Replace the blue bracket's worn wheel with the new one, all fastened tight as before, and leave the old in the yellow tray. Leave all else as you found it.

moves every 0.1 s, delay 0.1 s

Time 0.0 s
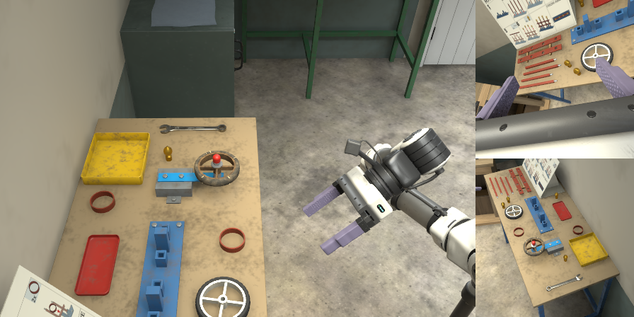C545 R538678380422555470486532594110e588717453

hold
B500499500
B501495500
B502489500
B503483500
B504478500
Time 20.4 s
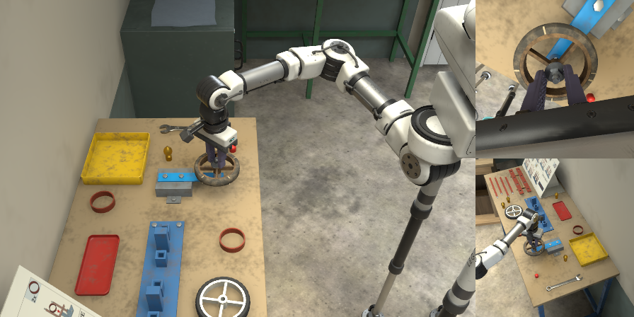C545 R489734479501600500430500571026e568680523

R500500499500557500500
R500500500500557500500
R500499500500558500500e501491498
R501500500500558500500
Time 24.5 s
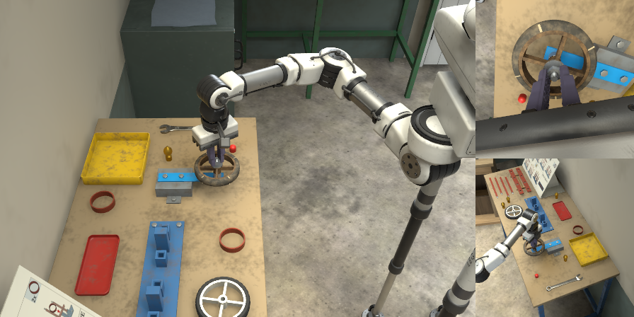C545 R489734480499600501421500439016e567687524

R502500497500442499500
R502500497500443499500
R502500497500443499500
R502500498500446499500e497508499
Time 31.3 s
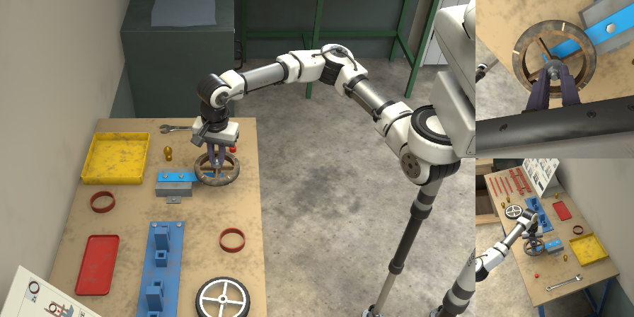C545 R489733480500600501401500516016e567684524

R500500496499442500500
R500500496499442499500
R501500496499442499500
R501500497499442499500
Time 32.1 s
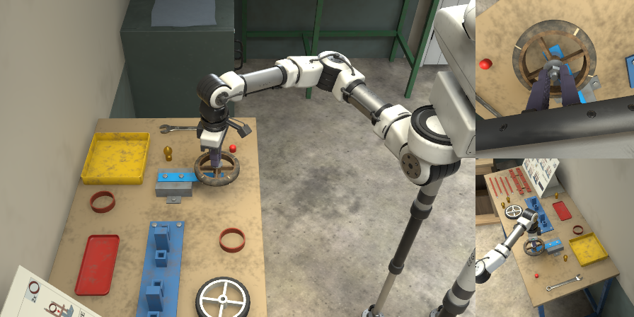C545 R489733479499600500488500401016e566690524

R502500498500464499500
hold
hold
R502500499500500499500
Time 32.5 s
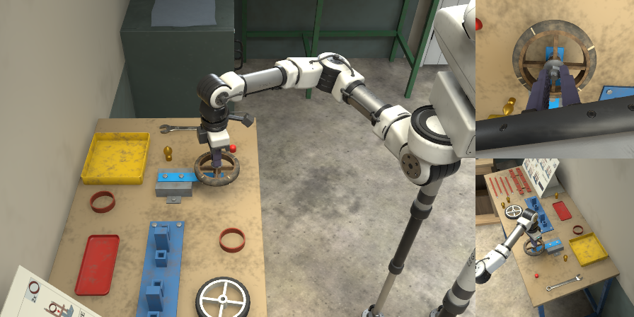C545 R489733479499600500530500405016e566691524

hold
hold
R502500499500501499510
hold
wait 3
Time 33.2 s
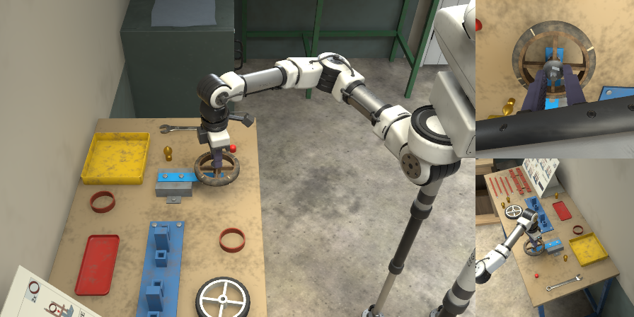C545 R489733479499600500530500404026e566691524

hold
R500500500500512500500
R500500500500533500500
R500500500500550500500
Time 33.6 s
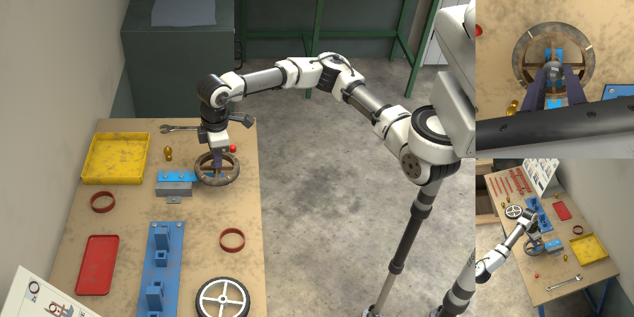C545 R489733479500600500519500402026e566691524

R500500500500557500500
R500500500500558500500e500499500
R500500500500558500500
R500500500500558500500
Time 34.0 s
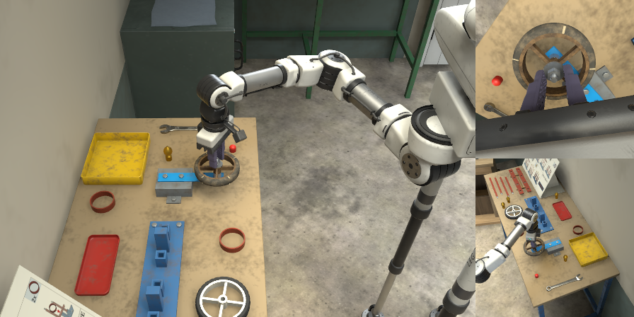C545 R489733479500600500444500417026e566689524

R500500500500558500500
R500500500500557500500
R500500500500557500500
R500500500500558501500
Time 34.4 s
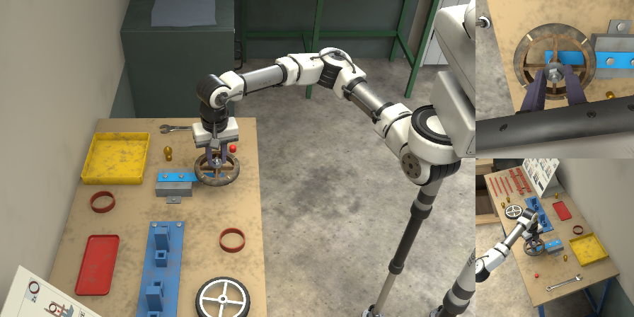C545 R489733479500600500401500483026e567687524

R500500500500558501500
R500500500500558500500
R500500500500557500500
R500500500500557500500
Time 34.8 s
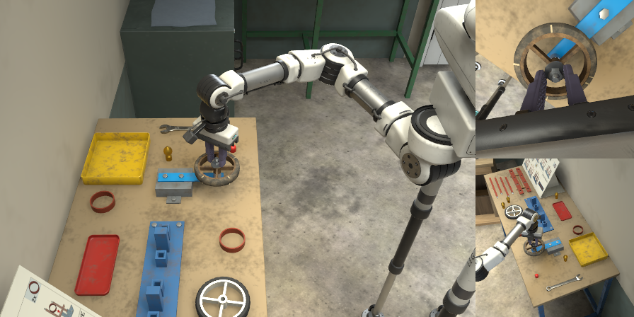C545 R489733479500600500420500560026e567684524

R500500500500558500500
R500500500500558500500e501494499
R500500500500558500500
R500500500500557500500
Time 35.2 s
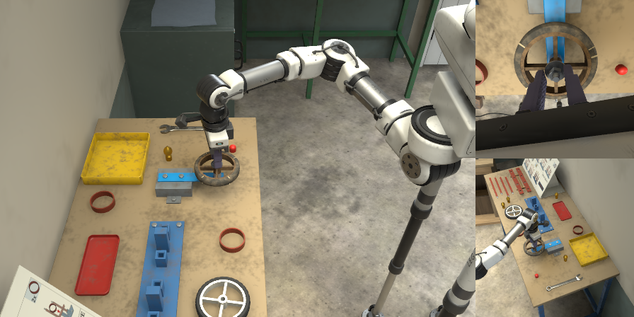C545 R489733479500600500487500599026e568681524

R500499500500557500500
R500500499500558500500
R500500500501558500500
R500500500501558500500
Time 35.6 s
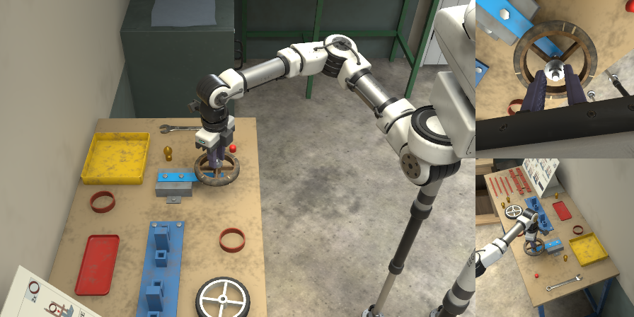C545 R489733479500600500563500578026e568677523

R500500500500557500500e503491499
R500500500500557501500
R500500500500558500500
R500500500500546500500
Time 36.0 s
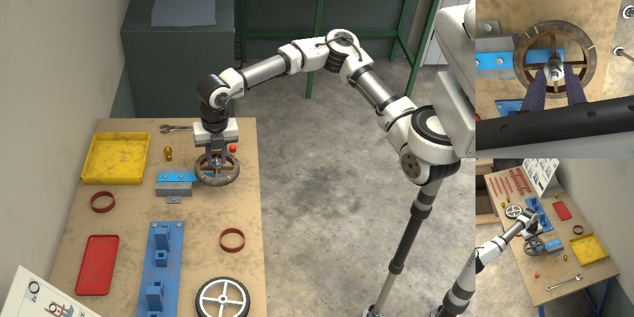C545 R489733479500600500600500509026e569672522

R500500500500524500500
R500500500500507500500
hold
R500500500500500500474
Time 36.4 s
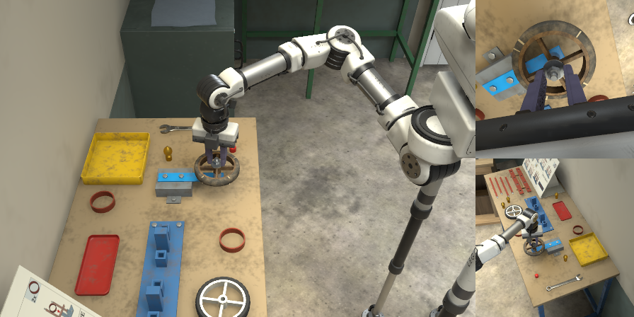C545 R489733479500600500597500477026e569669521

hold
R500500500
hold
hold
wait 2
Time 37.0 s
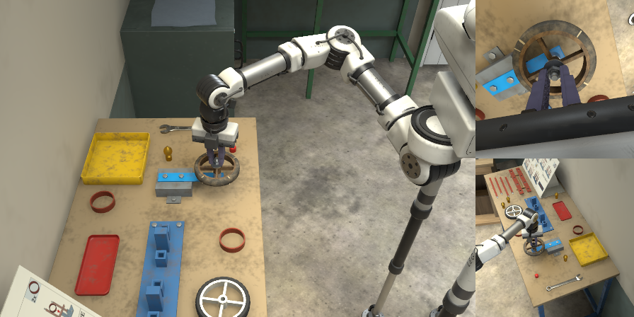C545 R489733479500600500597500477016e569669521

hold
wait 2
R500500500500477500500
R501500500500455500500
R500500500500443500500
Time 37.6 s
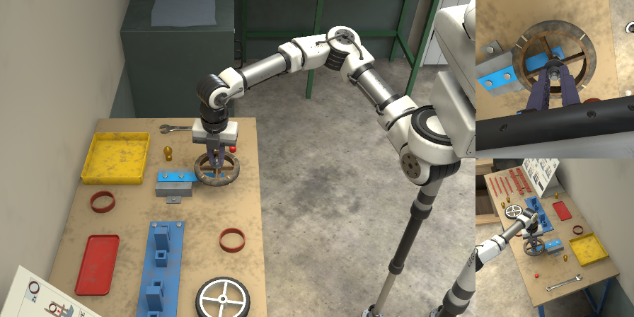C545 R489733479500600500600500497016e569670521

R500500500500443500500
R500500500500443500500e498516504
R499500500500442500500
R499500500500442500500
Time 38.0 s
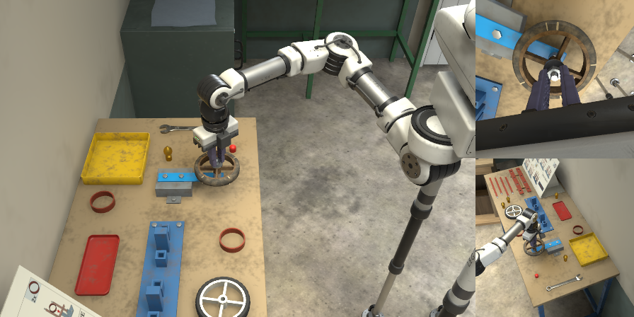C545 R490733479500600500572500569016e569675523

R499500499500442500500
R499500499500442500500
R499500499500442500500
R498500499500442500500
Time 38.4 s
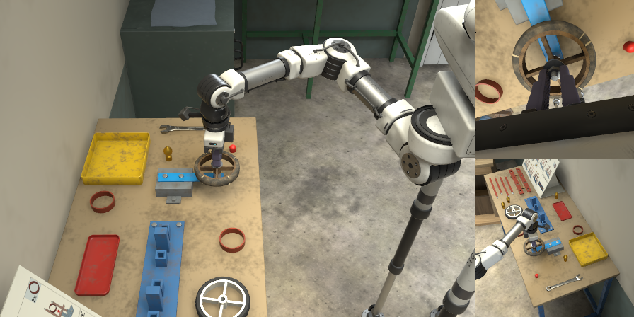C545 R490733479500600500499500600016e568680524

R498500498500443499500
R498500498500443499500
R499500498499442500500
R499500497499442500500
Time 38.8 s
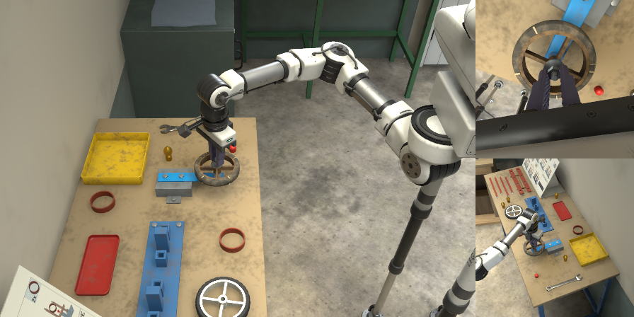C545 R490733480500600501428500569016e567683524

R499500497499442500500
R499500497499442500500
R500500497499442499500
R500500497500442499500
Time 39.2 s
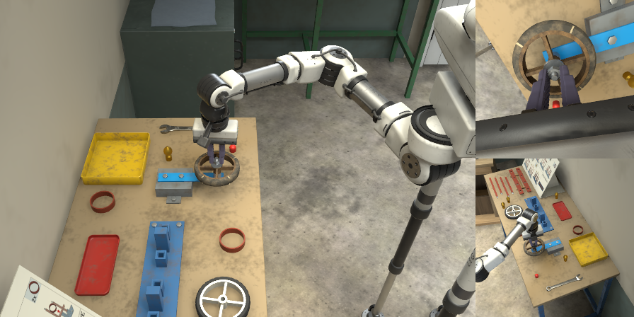C545 R489733480500600501400500496016e567686524

R500500497500442499500
R501500497499442499500
R501500497499442499500
R501500497500442499500
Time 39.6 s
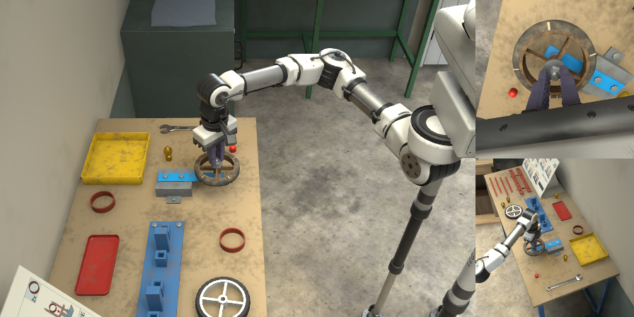C545 R489733480499600500434500425016e567688524

R502500497500441499500e497508499
R502500497500441499500
R502500498500446499500
R502500498500465499500
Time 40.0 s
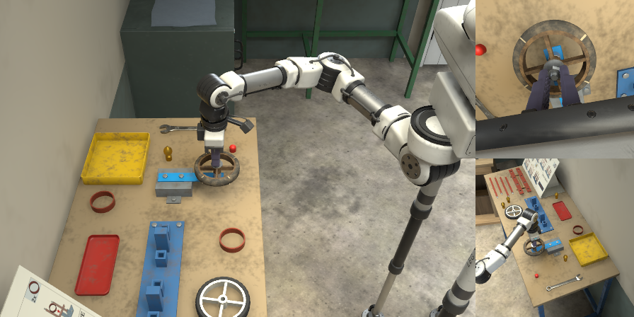C545 R489733479499600500509500400016e566691524

R502500499500485499500
hold
R502500499
hold
R502500499500501499510
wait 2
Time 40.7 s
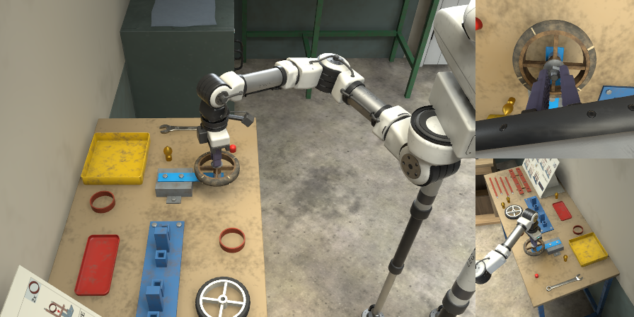C545 R489733479499600500530500405016e566691524

hold
hold
hold
R500500500500512500500e501493500
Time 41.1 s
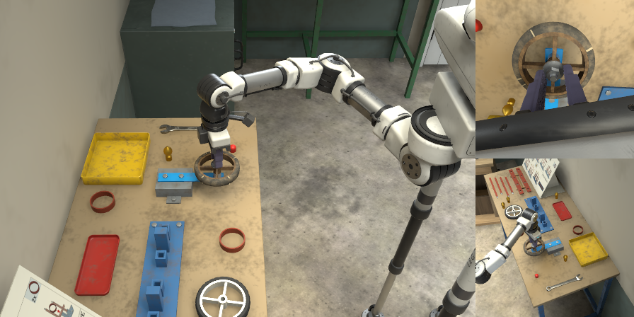C545 R489733479500600500530500405026e566691524

R500500500500533500500e504480500
R500500500500550500500
R500500500500557500500
R500500500500558500500
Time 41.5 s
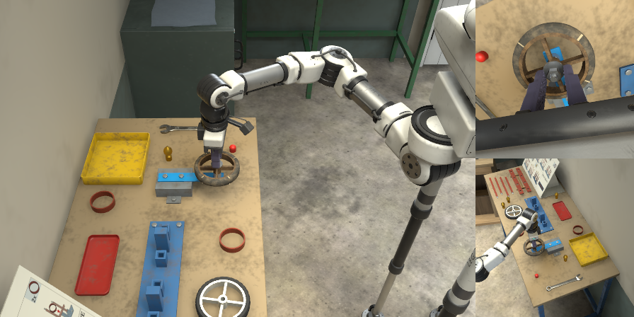C545 R489733479500600500482500402026e567686524

R500499500500558500500
R500500500500558500500
R500500500500558500500
R500500500500557500500
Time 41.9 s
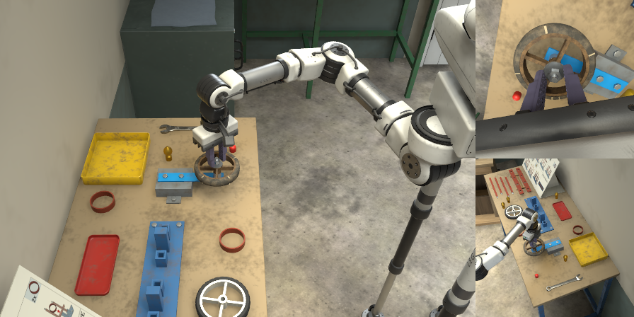C545 R489733479500600500416500446026e567682524

R500500500500557501500
R500500500500558501500
R500500500500558500500
R500500500500558500500
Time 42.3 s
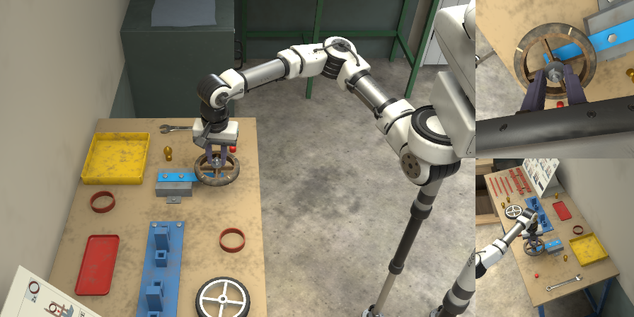C545 R489733479500600500403500523026e568679523

R500500500500557500500e501498500
R500499500500557501500
R500500500500558500500
R500500500500558500500
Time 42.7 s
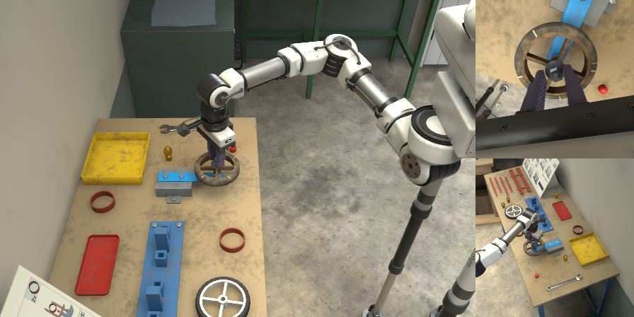C545 R489733479500600500449500586026e568677523

R500500499500558500500
R500500500500557500500
R500500500500557500500e501491497
R500500500500558500500
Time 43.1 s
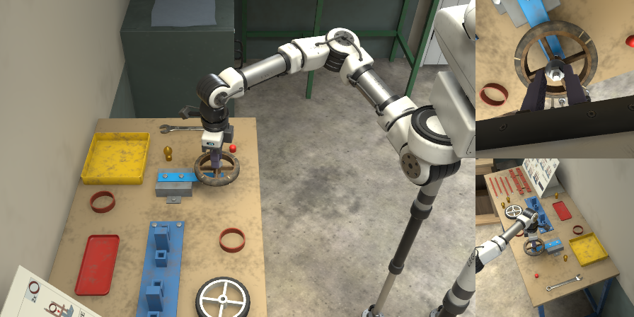C545 R489733479500600500526500596026e569672522

R500500500500558500500e501493498
R500499500501558500500
R500500500500557500500e501503502
R500500499500557501500e500505502
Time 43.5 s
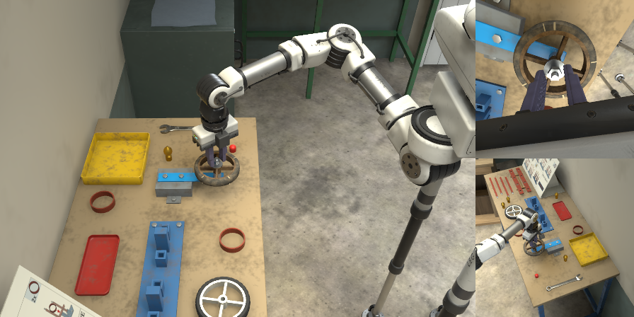C545 R489733479500600500588500547026e569668521

R500501500500558500500
R500500500501546500500
R500500500500524500500
R500500500500507500500
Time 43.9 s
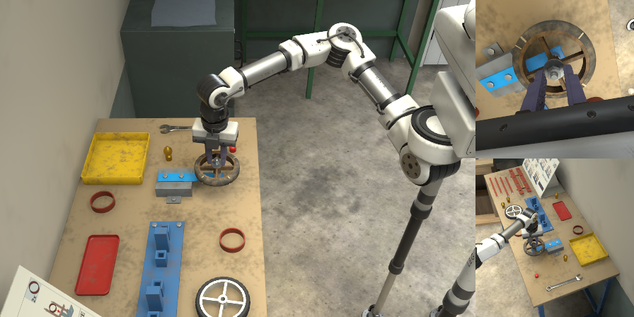C545 R489733479500600500598500480026e570667520

hold
R500500500500500500474
hold
hold
